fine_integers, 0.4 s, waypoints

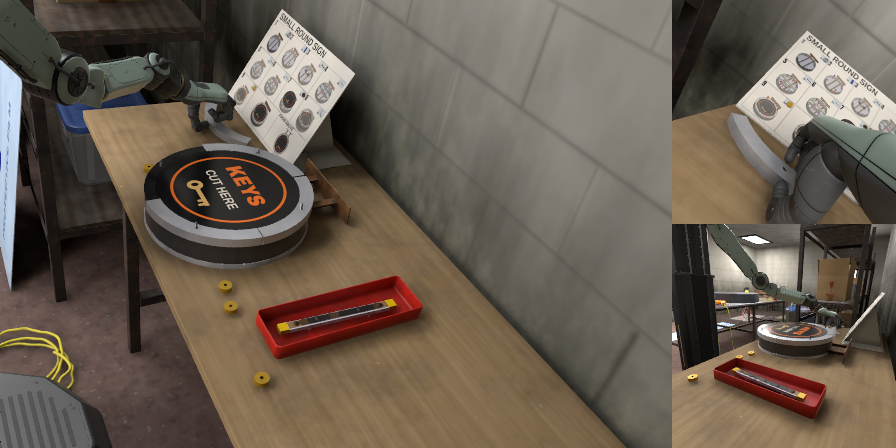R 706 401 12, 29 0 -96, 95 4 29, 18, tips 22 30 129, 23 82 130, 8 52 89, -13 48 80. Base. Camera 76 -1087 908, 48 65 -59, 86 -49 16
70594,40075,1171,20131,21055,3085,1798,2236,2977,12876,2316,8172,13021,821,5199,8937,-1349,4830,7964,0,0,0

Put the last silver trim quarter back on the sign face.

70599,40075,1176,20132,21055,3086,1232,2234,3246,12831,2371,7503,12875,823,5202,8888,-1351,4799,7907,1,0,-2
